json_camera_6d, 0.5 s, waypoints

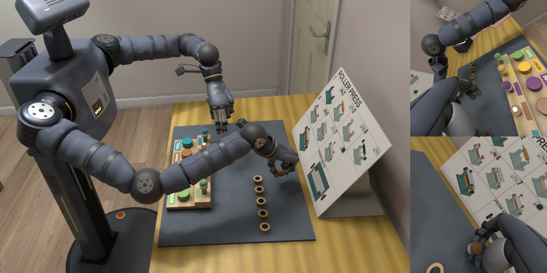R 236 110 1113, 9 79 61, 90 -32 28, 17, tips 15 31 124, 23 63 125, 6 64 125, -10 43 56, -22 41 51. L 40 -46 1177, 8 79 60, -27 -57 78, 70, tips 15 -4 125, 24 -89 125, 6 -89 125, -10 -40 66, -21 -39 60. Base. Camera 848, -9 -79 -61
{"right": {"position": [0.236, 0.110, 1.113], "rotation": [-0.419, -0.524, 0.741, 0.903, -0.324, 0.281], "gripper": 0.017, "thumb": [0.015, 0.031, 0.124], "index": [0.023, 0.063, 0.125], "middle": [0.006, 0.064, 0.125], "ring": [-0.010, 0.043, 0.056], "little": [-0.022, 0.041, 0.051]}, "left": {"position": [0.040, -0.046, 1.177], "rotation": [-0.959, 0.229, -0.168, -0.272, -0.565, 0.779], "gripper": 0.070, "thumb": [0.015, -0.004, 0.125], "index": [0.024, -0.089, 0.125], "middle": [0.006, -0.089, 0.125], "ring": [-0.010, -0.040, 0.066], "little": [-0.021, -0.039, 0.060]}, "base": [0.000, 0.000, 0.000]}

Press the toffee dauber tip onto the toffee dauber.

{"right": {"position": [0.138, 0.052, 1.135], "rotation": [-0.573, -0.462, 0.677, 0.815, -0.411, 0.409], "gripper": 0.002, "thumb": [0.017, 0.049, 0.119], "index": [0.022, 0.055, 0.123], "middle": [0.006, 0.056, 0.122], "ring": [-0.010, 0.043, 0.056], "little": [-0.021, 0.041, 0.051]}, "left": {"position": [0.090, -0.087, 1.221], "rotation": [-0.797, 0.416, -0.438, -0.599, -0.450, 0.662], "gripper": 0.070, "thumb": [0.015, -0.004, 0.125], "index": [0.024, -0.089, 0.125], "middle": [0.006, -0.089, 0.125], "ring": [-0.010, -0.040, 0.067], "little": [-0.021, -0.039, 0.060]}, "base": [0.000, 0.000, 0.000]}
